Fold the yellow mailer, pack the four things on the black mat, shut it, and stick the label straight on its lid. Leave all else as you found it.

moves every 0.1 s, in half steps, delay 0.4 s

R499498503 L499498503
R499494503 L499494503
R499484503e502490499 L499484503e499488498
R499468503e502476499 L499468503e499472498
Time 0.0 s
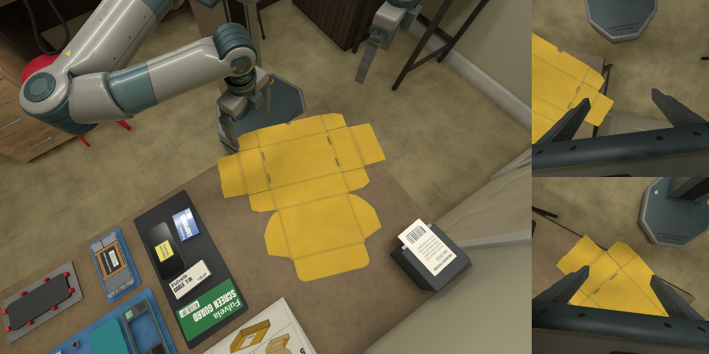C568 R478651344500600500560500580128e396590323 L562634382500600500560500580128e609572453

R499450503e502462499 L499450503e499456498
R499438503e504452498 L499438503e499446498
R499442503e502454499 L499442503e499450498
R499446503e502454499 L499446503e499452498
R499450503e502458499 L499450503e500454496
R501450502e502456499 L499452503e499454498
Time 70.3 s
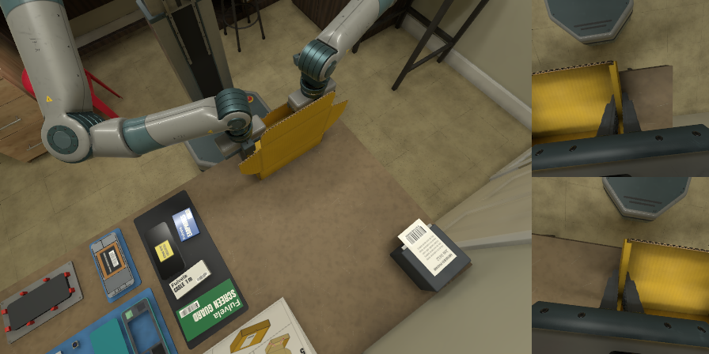C568 R474675328500600500583500556009e390609315 L520675360500600500583500556009e570589427

hold
B501500500
B507497500
B519492500
B531487501
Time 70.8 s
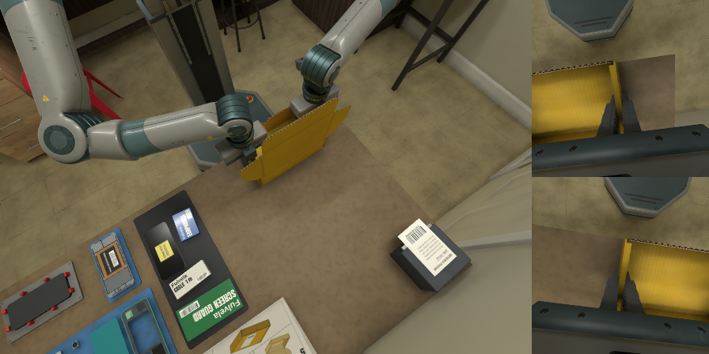C568 R475674324500600500583500556009e391607314 L522674355500600500583500556009e569588423

B540484501
B543483500
B540484500
B530488500
B517493501
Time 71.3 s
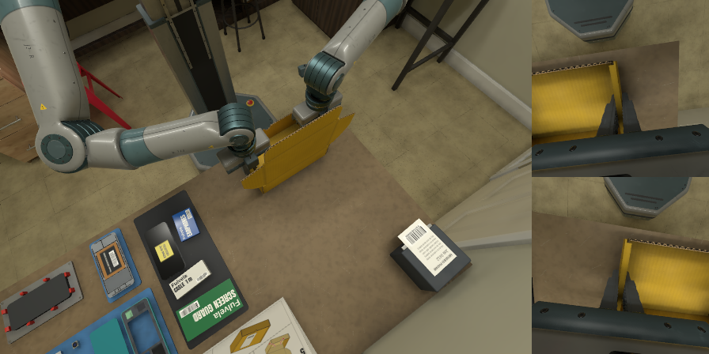C568 R477674315500600500583500556009e392607307 L524674347500600500583500556009e570588416

hold
hold
hold
hold
hold
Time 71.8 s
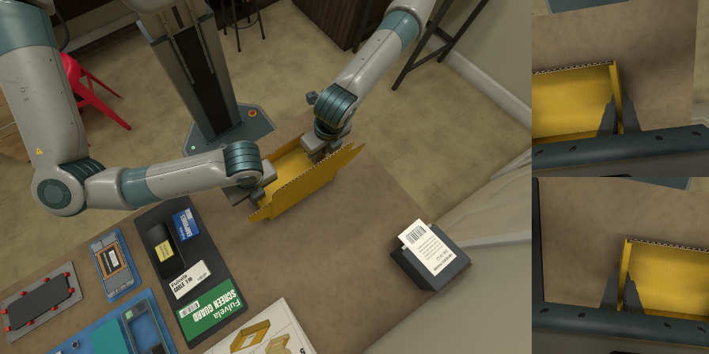C568 R481675298500600501583500556009e396607289 L527675329500600501583499556009e574588398

hold
hold
hold
R501502506499500498500 L497502504
R501508506 L496510502
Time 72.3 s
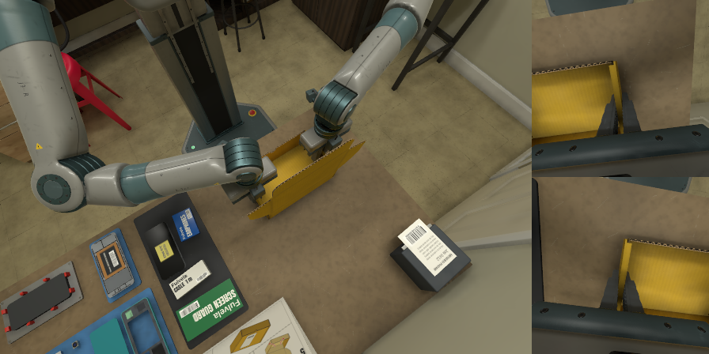C568 R481675299500600500583500556009e396607289 L527674330500600500583500556009e574588399

R501514506 L498516501
R501516506 L499518503498500501500
hold
R501506506499500498525 L497508504500500500525
hold
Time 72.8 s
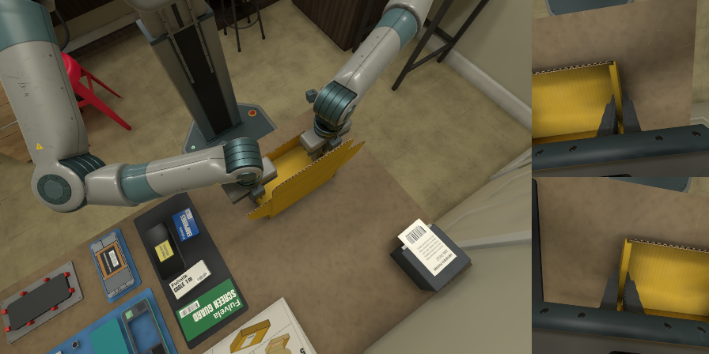C568 R481675299500600500583500556009e396607289 L527675330500600500583500556009e574589399

hold
hold
hold
hold
hold
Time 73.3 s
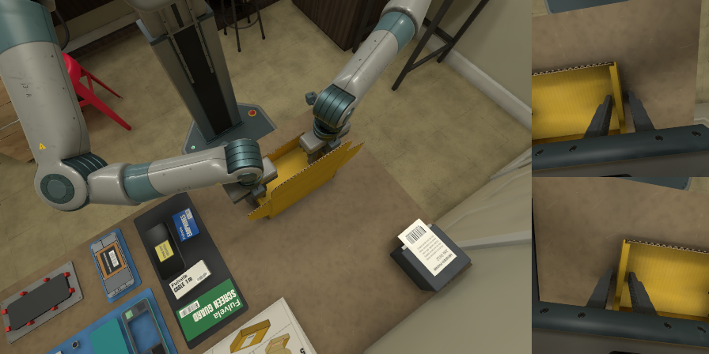C568 R481677299500600500583500556034e396609290 L527677330500600500583500556034e573590399

hold
L499498503
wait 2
R499460503 L501460502
R499422503 L500420500
R500388500 L502386499
R497382499 L502382504e525440495
R484414491 L517414514
R469452481 L529454520
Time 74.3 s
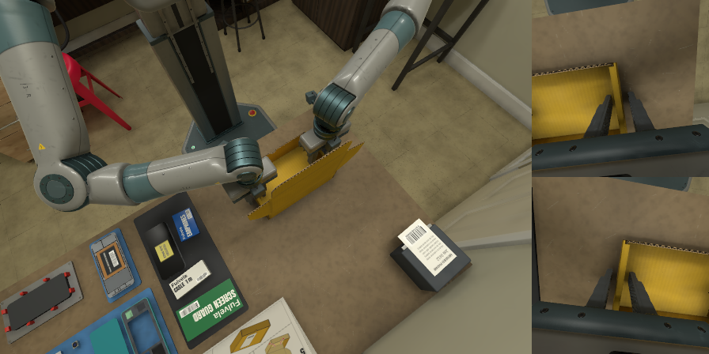C568 R481675300500600500583500556034e396608290 L527675331500600500583500556034e574590399

R469494481 L528494521
R477518488 L519518514
R492530498 L507530508
R496532500 L502532504
R498526501 L499524503
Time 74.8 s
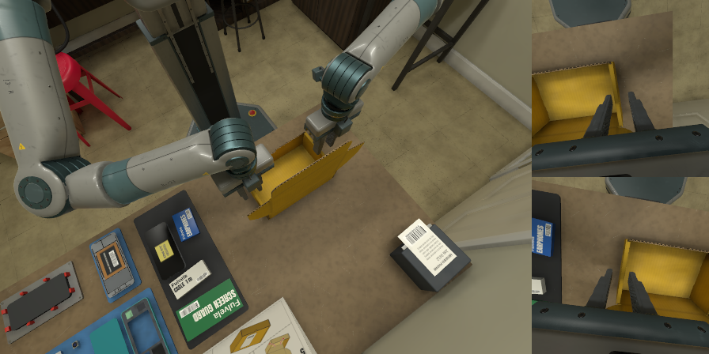C568 R478658298501600499583500556034e396602285 L530658332500600500583500556034e578580400

hold
R496526500 L502524504502500499500
R496520500 L502520504
R496500500 L502498504
R493478499499496503500 L504474503501504497503
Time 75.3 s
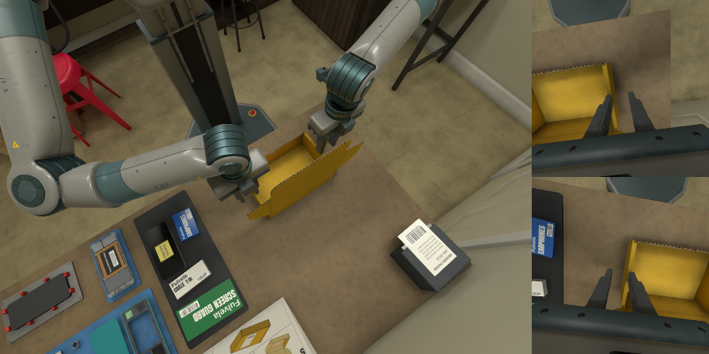C568 R477660297502600500583499556034e393602285 L531660333499600499583501556034e579581403

R477466496499474503500 L512458500493522499500
R458460491498448501500 L521442497480542502504
R440466478498426501500e446448468 L528440496471558505500e539456566
R432476460498416501500 L534442495466564505500
R433490428500416500500 L536448491464568506500
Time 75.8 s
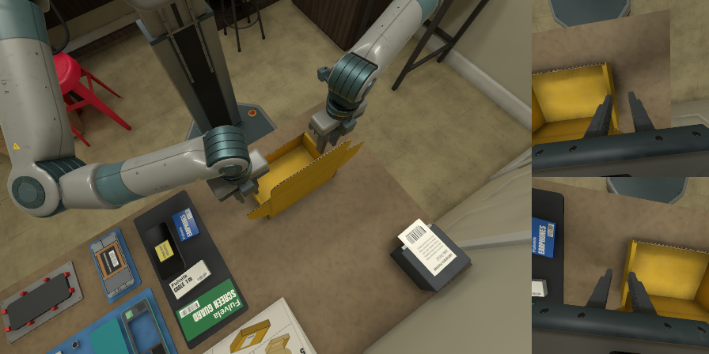C568 R477660296501600501582499557034e393602285 L532660333499600499584501555034e579581403

R437496398500416500508 L539448488465568508504
R442504374500420500500 L539450488465568508500
R452506360500424500517 L537448489465568508500
R463508351500430500500 L536448491463568507500
R474510345500436500516 L536448491463570507504
